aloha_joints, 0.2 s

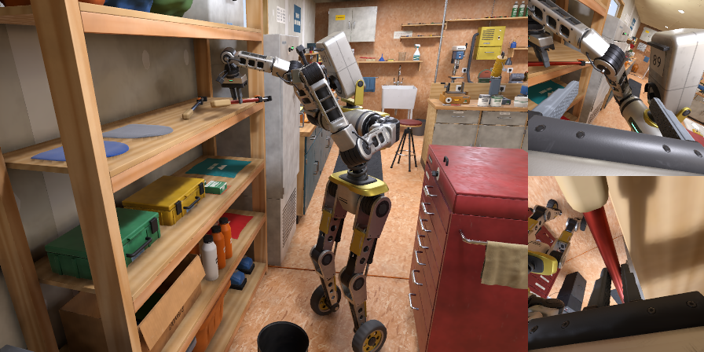R joints 139 -18 122 61 27 108 104, 435 -329 1314, -24 -17 -95, 61 -79 -1, 17. L joints 83 25 -26 88 -36 83 -21, 335 60 1445, -48 -87 -7, -87 47 13, 110. Torso joints 474. Camera 1120 1172 1539, -45 -83 -34, -88 48 -2
[1.453, 0.443, -0.452, 1.533, -0.629, 1.457, -0.362, 1.00, 2.422, -0.313, 2.131, 1.059, 0.473, 1.883, 1.808, 0.15, 0.474]

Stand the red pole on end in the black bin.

[1.453, 0.444, -0.451, 1.534, -0.630, 1.456, -0.362, 1.00, 2.494, -0.326, 2.193, 1.220, 0.488, 1.908, 1.847, 0.00, 0.474]
